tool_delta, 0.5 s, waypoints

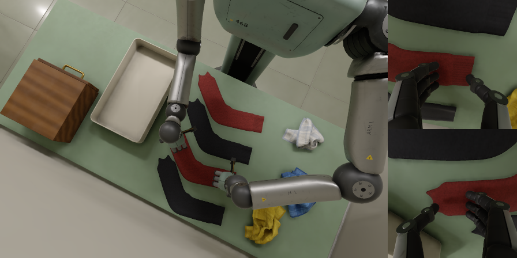R -82 969 92, 0 100 1, 40 0 -92, 52, tips 0 -36 145, 23 34 146, 0 34 146, -23 34 146. L 141 967 -91, -1 100 0, 98 1 -20, 53, tips 0 36 145, 23 -34 147, 0 -34 147, -23 -34 147. Base. Camera 1783, 0 99 14, 100 0 0

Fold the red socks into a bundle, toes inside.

R500500514500500500501t500500500i500500500m500500500r500500500 L500500514500500500499t500500500i500500500m500500500r500500500 B500500500
